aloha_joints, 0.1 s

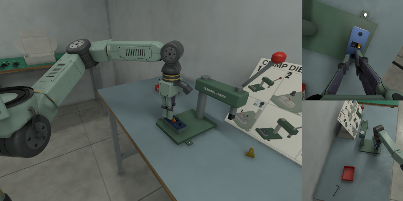R joints -35 111 83 103 68 92 20, 674 -166 67, 1 0 -100, -100 1 -1, 14. Torso joints 537. Base. Camera 211 -467 416, 67 58 -47, 65 -76 -1
[-0.608, 1.939, 1.445, 1.805, 1.188, 1.598, 0.352, 0.12, 0.537, 0.000, 0.000, 0.000]

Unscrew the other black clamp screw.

[-0.608, 1.948, 1.433, 1.796, 1.177, 1.609, 0.355, 0.20, 0.537, 0.000, 0.000, 0.000]
